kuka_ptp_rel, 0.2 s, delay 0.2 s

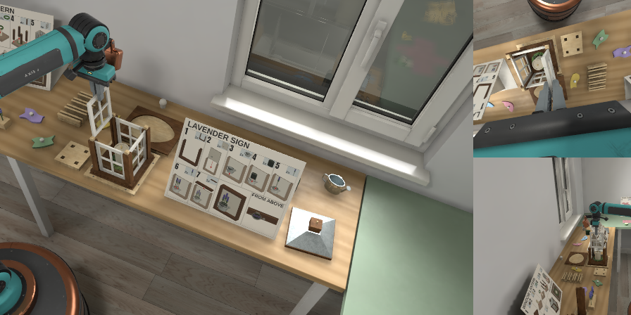R joints 21 -6 93 0 92 -18, 556 -194 1081, 0 0 -100, 7 100 0, 5. Base. Camera -260 -740 1953, 65 6 -76, 27 -95 15

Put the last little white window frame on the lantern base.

GRIP(0.0)
